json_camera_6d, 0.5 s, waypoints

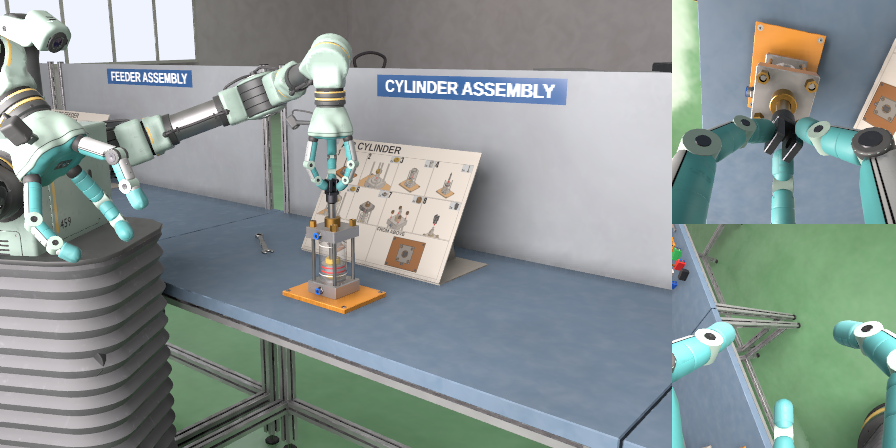R -254 2 817, 63 78 -6, -68 59 43, 86, tips 0 -51 147, 45 25 147, -45 25 147. L -8 -82 1427, 2 97 25, 2 -25 97, 21, tips 0 19 146, 14 -8 145, -17 -10 147. Base. Camera 504, -2 -97 -24
{"right": {"position": [-0.254, 0.002, 0.817], "rotation": [-0.369, 0.233, -0.900, -0.684, 0.587, 0.433], "gripper": 0.086, "thumb": [0.000, -0.051, 0.147], "index": [0.045, 0.025, 0.147], "middle": [-0.045, 0.025, 0.147]}, "left": {"position": [-0.008, -0.082, 1.427], "rotation": [-1.000, 0.011, 0.026, 0.023, -0.247, 0.969], "gripper": 0.021, "thumb": [0.000, 0.019, 0.146], "index": [0.014, -0.008, 0.145], "middle": [-0.017, -0.010, 0.147]}, "base": [0.000, 0.000, 0.000]}

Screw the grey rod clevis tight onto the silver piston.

{"right": {"position": [-0.254, 0.002, 0.817], "rotation": [-0.369, 0.232, -0.900, -0.685, 0.587, 0.432], "gripper": 0.086, "thumb": [0.000, -0.051, 0.147], "index": [0.045, 0.025, 0.147], "middle": [-0.045, 0.025, 0.147]}, "left": {"position": [-0.009, -0.073, 1.430], "rotation": [-0.917, -0.080, 0.392, 0.399, -0.234, 0.886], "gripper": 0.008, "thumb": [0.000, -0.007, 0.129], "index": [-0.014, 0.007, 0.123], "middle": [0.013, 0.012, 0.121]}, "base": [0.000, 0.000, 0.000]}
